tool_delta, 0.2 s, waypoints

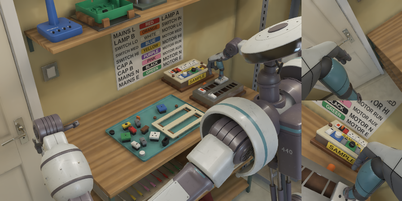R 339 1156 1958, 0 100 0, -64 0 77, 36, tips 21 19 153, 21 96 155, 9 54 93. L -435 960 1051, 0 100 0, 65 0 -76, 119, tips 21 14 152, 30 -130 154, 6 -130 154. Base. Camera 1249, -3 56 83, 100 5 0

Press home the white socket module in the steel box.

R500500513500501499501t500501500i500500500m500500500 L501499500500500500500 B500500500
